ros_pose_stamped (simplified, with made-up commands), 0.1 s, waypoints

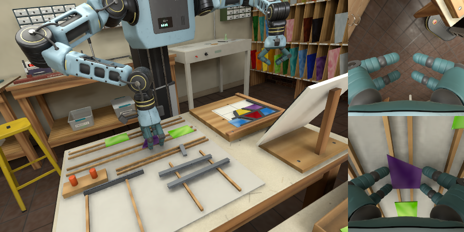R 316 -300 855, 0 0 -100, -95 30 0, 54, tips 19 -35 118, 19 35 117, -19 35 117, -19 -35 117. L 396 332 980, 0 0 -100, -86 -51 0, 20, tips 19 18 109, 19 -18 109, -19 -18 109, -19 18 109. Base. Camera 818 -554 1211, -74 52 -43, 62 77 -13
right_pose: {position: {x: 0.3161, y: -0.3001, z: 0.8553}, orientation: {x: -0.590, y: 0.807, z: -0.001, w: 0.000}}
right_gripper: {position: 0.0535}
right_thumb: {thumb_x: 0.0186, thumb_y: -0.0350, thumb_z: 0.1176}
right_index: {index_x: 0.0186, index_y: 0.0347, index_z: 0.1174}
right_middle: {middle_x: -0.0186, middle_y: 0.0346, middle_z: 0.1174}
right_ring: {ring_x: -0.0186, ring_y: -0.0346, ring_z: 0.1173}
left_pose: {position: {x: 0.3963, y: 0.3318, z: 0.9795}, orientation: {x: 0.868, y: -0.496, z: 0.001, w: 0.001}}
left_gripper: {position: 0.0198}
left_thumb: {thumb_x: 0.0185, thumb_y: 0.0181, thumb_z: 0.1088}
left_index: {index_x: 0.0186, index_y: -0.0179, index_z: 0.1090}
left_middle: {middle_x: -0.0186, middle_y: -0.0177, middle_z: 0.1088}
left_ring: {ring_x: -0.0186, ring_y: 0.0175, ring_z: 0.1087}
base: {forward: 0.0000, left: 0.0000, turn_left: 0.000}

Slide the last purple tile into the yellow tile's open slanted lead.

right_pose: {position: {x: 0.3164, y: -0.3004, z: 0.8532}, orientation: {x: -0.591, y: 0.807, z: 0.002, w: 0.000}}
right_gripper: {position: 0.0349}
right_thumb: {thumb_x: 0.0186, thumb_y: -0.0300, thumb_z: 0.1166}
right_index: {index_x: 0.0186, index_y: 0.0287, index_z: 0.1164}
right_middle: {middle_x: -0.0186, middle_y: 0.0273, middle_z: 0.1158}
right_ring: {ring_x: -0.0186, ring_y: -0.0275, ring_z: 0.1158}
left_pose: {position: {x: 0.3966, y: 0.3313, z: 0.9795}, orientation: {x: 0.869, y: -0.494, z: 0.001, w: 0.002}}
left_gripper: {position: 0.0206}
left_thumb: {thumb_x: 0.0185, thumb_y: 0.0180, thumb_z: 0.1088}
left_index: {index_x: 0.0186, index_y: -0.0180, index_z: 0.1089}
left_middle: {middle_x: -0.0186, middle_y: -0.0177, middle_z: 0.1087}
left_ring: {ring_x: -0.0186, ring_y: 0.0176, ring_z: 0.1086}
base: {forward: -0.0001, left: 0.0001, turn_left: 0.000}
